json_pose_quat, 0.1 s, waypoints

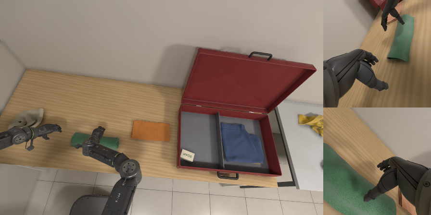R 581 -20 856, 10 0 -100, 100 2 10, 81, tips 12 -9 104, 18 88 105, 3 88 105, -11 88 102, -23 85 87. L 553 230 894, 5 -4 -100, -71 70 -6, 64, tips 12 -1 104, 18 -78 105, 3 -78 105, -11 -78 102, -23 -79 90. Base. Camera 277 -328 1965, 45 -7 -89, 7 -99 12
{"right": {"position": [0.581, -0.020, 0.856], "rotation": [0.033, 0.698, 0.715, 0.035], "gripper": 0.081, "thumb": [0.012, -0.009, 0.104], "index": [0.018, 0.088, 0.105], "middle": [0.003, 0.088, 0.105], "ring": [-0.011, 0.088, 0.102], "little": [-0.023, 0.085, 0.087]}, "left": {"position": [0.553, 0.230, 0.894], "rotation": [0.014, -0.384, 0.923, -0.029], "gripper": 0.064, "thumb": [0.012, -0.001, 0.104], "index": [0.018, -0.078, 0.105], "middle": [0.003, -0.078, 0.105], "ring": [-0.011, -0.078, 0.102], "little": [-0.023, -0.079, 0.090]}, "base": [0.000, 0.000, 0.000]}

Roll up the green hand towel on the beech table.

{"right": {"position": [0.576, -0.006, 0.853], "rotation": [0.033, 0.701, 0.712, 0.036], "gripper": 0.080, "thumb": [0.013, -0.009, 0.104], "ring": [-0.011, 0.088, 0.103], "little": [-0.024, 0.086, 0.087]}, "left": {"position": [0.539, 0.252, 0.898], "rotation": [0.013, -0.302, 0.953, -0.035]}, "base": [-0.001, 0.000, -0.001]}
